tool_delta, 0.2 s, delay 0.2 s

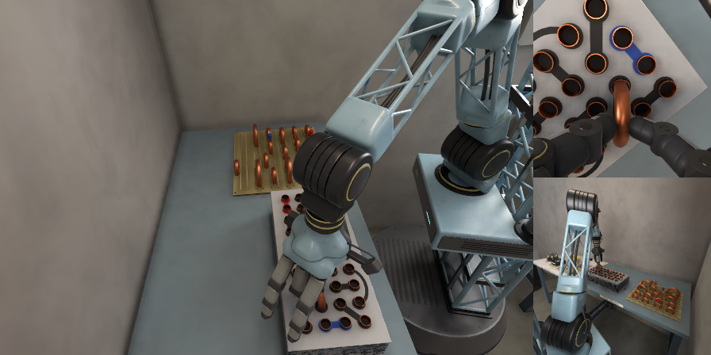R 63 554 313, -5 100 -5, -66 -7 -74, 8, tips 0 -17 175, 30 95 176, 0 15 177, -30 95 176. Base. Camera 694, -3 66 75, 100 5 0

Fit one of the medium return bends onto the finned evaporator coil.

R500500499500500500502t500499500i500501499m500501500r500501499
